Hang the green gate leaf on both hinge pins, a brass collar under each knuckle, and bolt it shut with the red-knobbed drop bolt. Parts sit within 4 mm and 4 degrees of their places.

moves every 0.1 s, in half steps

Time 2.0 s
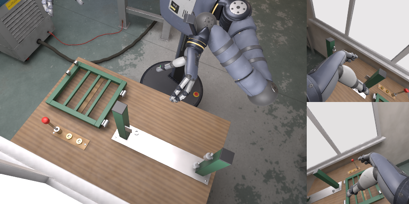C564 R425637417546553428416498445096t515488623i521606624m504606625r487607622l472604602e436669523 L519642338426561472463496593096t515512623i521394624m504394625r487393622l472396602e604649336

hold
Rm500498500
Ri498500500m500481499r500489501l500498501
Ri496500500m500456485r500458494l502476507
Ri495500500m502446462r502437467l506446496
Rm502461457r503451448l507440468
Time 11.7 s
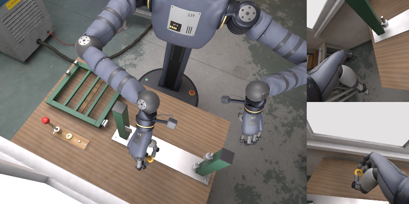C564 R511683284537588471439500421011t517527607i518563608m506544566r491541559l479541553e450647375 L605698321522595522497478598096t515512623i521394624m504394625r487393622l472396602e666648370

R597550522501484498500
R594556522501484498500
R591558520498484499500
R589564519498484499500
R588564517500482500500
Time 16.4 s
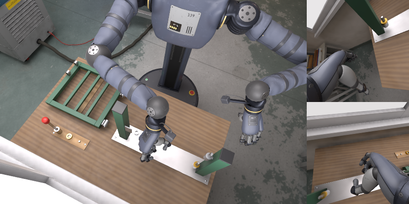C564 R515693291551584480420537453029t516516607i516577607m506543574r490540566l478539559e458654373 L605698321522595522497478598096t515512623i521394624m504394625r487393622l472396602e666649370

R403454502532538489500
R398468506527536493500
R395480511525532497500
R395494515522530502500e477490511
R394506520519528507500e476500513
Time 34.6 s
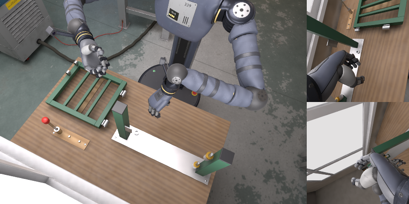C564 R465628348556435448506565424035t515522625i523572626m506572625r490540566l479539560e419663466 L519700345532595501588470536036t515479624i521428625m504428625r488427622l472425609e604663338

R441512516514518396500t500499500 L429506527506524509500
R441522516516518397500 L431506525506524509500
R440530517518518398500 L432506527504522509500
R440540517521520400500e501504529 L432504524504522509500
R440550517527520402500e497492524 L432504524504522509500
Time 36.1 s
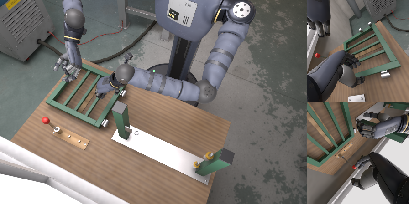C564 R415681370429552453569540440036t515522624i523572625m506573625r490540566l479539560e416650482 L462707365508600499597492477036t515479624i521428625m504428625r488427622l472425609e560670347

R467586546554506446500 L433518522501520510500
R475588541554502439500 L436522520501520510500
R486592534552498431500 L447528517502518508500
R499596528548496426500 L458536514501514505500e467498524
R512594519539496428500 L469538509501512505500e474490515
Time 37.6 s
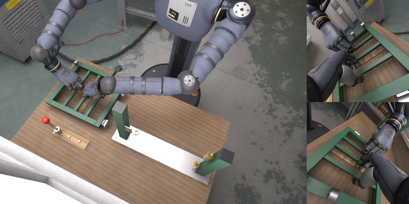C564 R417727383500600500591500458028t515526624i523568625m506568625r490540566l479539560e420663462 L445727370500600500591500459028t515475624i521432625m504432625r488431622l472429609e544669357

R500538500t500505500i500495500m500495500 L500540500t500495500i500505500m500505500r500505500l500505500e498514511
R500522500t500504500i500495500m500495500 L500524500t500496500i500505500m500505500r500505500l500505500
Rt500504500i500495500m500495500 Lt500496500i500506500m500505500r500505500l500505500
Rt500504500i500495500m500495500 Lt500496500i500506500m500505500r500505500l500505500
Rt500505500i500495500m500495500 Lt500495500i500506500m500505500r500505500l500505500
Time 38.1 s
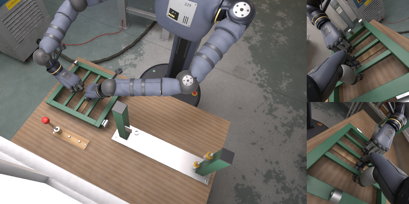C564 R417731383500600500591500458014t515532625i524561626m506561626r490540566l479539560e421665461 L445731370500600500591500459013t515468625i521440626m504440625r488439622l472437609e544671358

Rt500505500i500495500m500495500 Lt500495500i500506500m500505500r500505500l500505500
Rt500503500i500499500m500499500 Lt500499500i500502500m500501500r500506500l500506500
Rt501508498i499496499m500496498r500500499l500500499 Lt500492497i500506497m500502498r500502499l501506500
Rt501515494i498492497m500492496r500500497l500500497 L503502499t501483494i499509496m500504497r500503499
Rt502521491i498489495m499489494l501500497 Lt502478491i499512495m500506497r500504498
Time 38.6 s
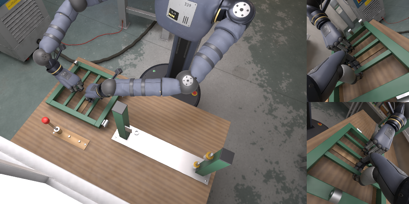C564 R416731383500600500591500458009t515535624i523559626m506559626r490540564l479539558e421665461 L445731370500600500591500458009t515466624i521442625m504441625r487441622l473445609e544671358

Rt502520492r500500497 Lt502479492r501504499
Rt502520492i498488496m499489495r500500497l501501498
Rr500500497l500500498 L501500498500500500500i499513496
Rr500500497l500500498 Lr500504498
Rr500500497l500500498
hold
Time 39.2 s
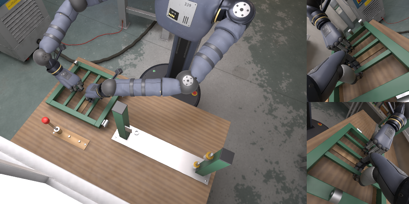C564 R417731383500600500591500458009t515535624i523559626m505559625r490540559l479540554e421665461 L445731370500600500591500458009t515465624i520442626m504441625r487441622l473445609e544671358

Rr500501497l500501498
R500488500 L500488500
R500468500 L500470500
R505446503496502502500r499501499l500501499 L506446501496500502500
R517426510491500506500 L518430509491500506500
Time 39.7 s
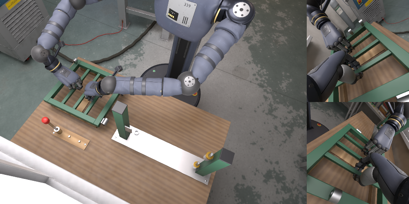C564 R417724383499600498591501458009t515535624i523559626m505559625r490542557l478541552e420663463 L445724370499600499591500458009t515466624i520442626m504441625r487442622l473445609e545668356

R538418518485500512500 L539424517485500512500
R563420524480500518500r500501499 L564428525480498518500
R584430528478500521500 L585440526475498522500
R596438523474498524500e496466572 L597452522474498524500
R602446513471496524500e498468557 L600460512474498524500
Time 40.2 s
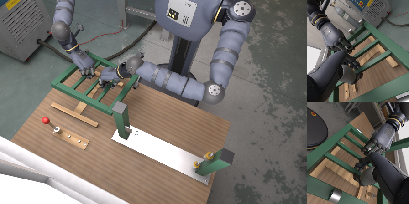C564 R436705388480596478590509458009t515536624i523559626m505559625r490543556l478541551e417655482 L464708375481595477590509458009t515465624i520442626m504441625r487441622l473445609e565663343

R606454504471496524500 L604468503474496524500
R605464489471496524500 L603476488471496524500
R601472473469496523500 L601482473469494523500
R598478459469494521500 L596486458469494521500e616510498
R594484450469494521500 L591490448470494519500e619502505
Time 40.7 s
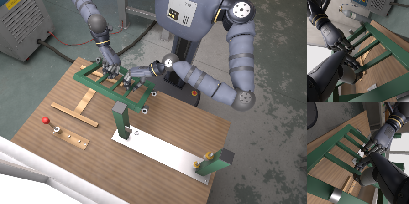C564 R462697381463580453590517459008t515536624i523559626m505559625r490543556l478541551e417655481 L490702368463579452589517459009t515465624i520442626m504441625r487441622l473445609e595667339

R589488442468496518500 L586494440469494516500
R584490436467496515500 L584496436470494515500
R580492434468494513500 L579494431468494513500
R578494430468494513500 L577492428467496512500t501481493i500513494
R574494428467496512500 L574490425468496511500
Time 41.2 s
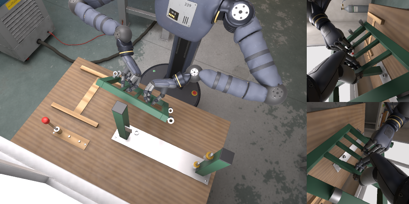C564 R483695362457558431589517458008t515536624i523559626m505559625r490543556l478541551e423669459 L511700349456557431589517457009t515466624i521442626m504441625r487442622l473446609e626665346

R573494427465498511500 L573488423466496510500
R571492426464498509500 L570486423466496510500
R571488426464496509500t501519493m500488495r500501500 L570480423465496507500e571464541
R569484430463498508500 L569476425464496506500e560462539
R568482431463498508500 L566470426464496506500
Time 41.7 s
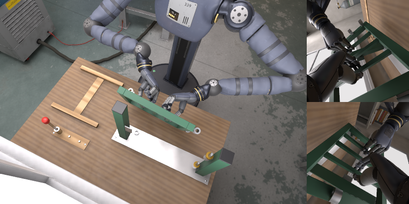C564 R502691342455530416589509456009t515536624i523559626m506559626r490543556l478541551e438685442 L530695328455529416589509456009t516465624i521442625m504441625r487442621l473446609e647657357

R562480433464498506500 L562468430464498506500
R554478435464500506500 L553464432465498504500
R538480434466500505500 L537470431469500505500
R520486433471500506500e549520474 L520476428473500507500
R504492439479500504500 L505486438480500506500
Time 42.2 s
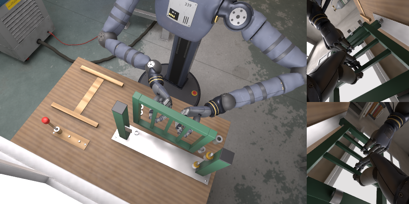C564 R512686324455503411589500455009t515535624i523559626m506559626r490543556l478541551e455694433 L540687310455503411589500455009t516465624i521442625m504441625r487442621l473446609e654652363

R494498456489500503500 L495492455489500503500
R487500471 L488498469
R486498477 L487498476
R488498481 L488498481499498502500
hold
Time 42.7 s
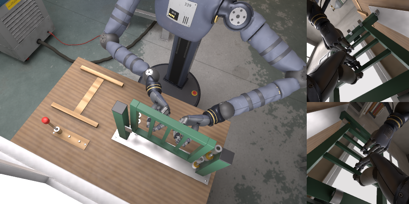C564 R510686316455500411589500455009t515535624i523559626m506559626r490543556l478541551e458694429 L538687302455500411589499455009t516465624i521442625m504441625r487442621l473446609e651656360

R497498498
hold
L499494502
R497502498 L498498499
R494510491499500497500 L497504493498498499500
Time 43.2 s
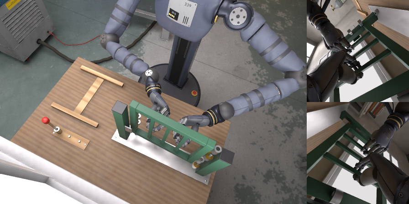C564 R510687316455500411589499455009t515535624i523559626m506559626r490543556l478541551e458694429 L538687301455500411589499455009t516465624i521442625m504441625r487442621l473446609e651656360

R493514489498498496500 L495508492498496496500
R495512492 L495506492t499481493i499514495m501505498
R496512495498498499500 L498506496
R498512499 L500508500
R499514502 L499512502
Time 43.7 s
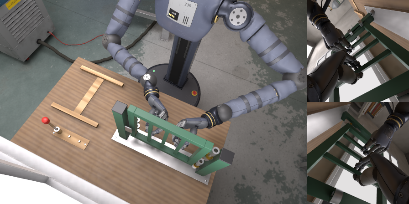C564 R509691314457500410590497457009t515535624i523559626m506559626r490543556l478541551e460696431 L537691300456500410590497456009t516465624i521442626m505441625r487442621l473446609e649658360

R499516502 L499514502
R499520502 L499516502
R499522502 L499520502
R497524501 L499522502500498500500
R497530498 L497530501
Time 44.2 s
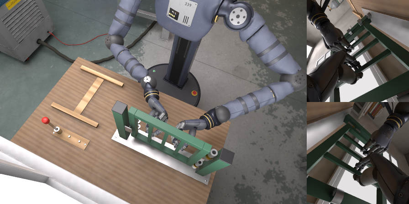C564 R509696314457500410590497457008t514535624i523559626m506559626r490543556l478541551e463699433 L537696300457500410590497457009t515465624i521442626m505441625r487442621l473446609e648661359

R493524493500498500500 L495522497500496500500
R492512490500496500500 L497508498499494502500e491506495
R493502496500496500500 L497500501
L497500501500498500500
hold
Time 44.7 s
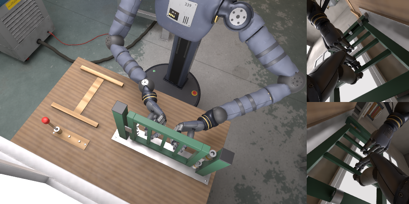C564 R508699312460500409591497460009t514535624i523559626m506559626r490543556l478541551e463700433 L537698299460500408592497460009t515466624i521442626m505442625r487442621l473446609e647663359

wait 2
Rt502516495i499490496m499490495 Lt500483494i499511496m500504499r501503499
R498502503t501507498i500496498m500495498 L501500503t500493498i500505499m500502500r500501500
Rt500499500i500501500m500501500 Lt500501500i500499500m500499500r500499500
Rt500498500i499502500m500502500 L500500504t500502500i500498500m500498500r500498500l500498500
R498504503t500497500i499503500m500503500 Lt500502500i500497500m500497500r500497500l500496500
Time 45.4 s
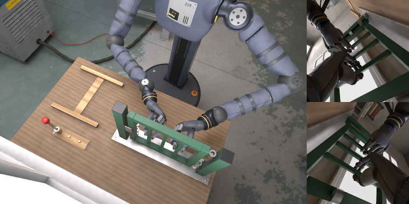C564 R508699313459500409591497459013t515534624i523562626m506562626r490543556l478541551e463700433 L537699300460500408592497460013t515469624i521440626m505440625r487440622l473444609e647663359

R501502505t500496500i499503500m500503500 L501500505t500503500i500496500m500496500r500496500l500495500
R509502520t500490500i500510500m500509499r500498503l500499501 L507500519t500510500i500489500m500490500r500491500l499485500
R516500538t500483500i501516499m500516499r500499503l501498505 L515500533t500508500r500491500l500489500
R520498555501502498500t500486500m500513499r500498506l500499504e488510528 L521498543r500492500l500491500
R517498564502504497500i501507500m500507500r500500504l500499502 L524498550r500496500l500494500
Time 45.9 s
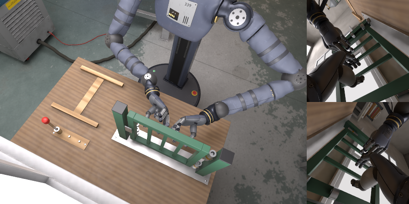C564 R511699322458501409591496458046t514517624i524578625m506578625r490541561l478540555e461702438 L540699307460500408592497460033t515477624i521429626m505430625r487429622l472430609e650660361

R488494570504512493500r500500502l500500502 L524498552m499499500
R455490573509520489500r500500502 L522500553
R431486568511524486500 L520500548
R419486556509524485500r500500502l500500502 L518500539
R411484546509526485500r500500502e462492543 L511500523
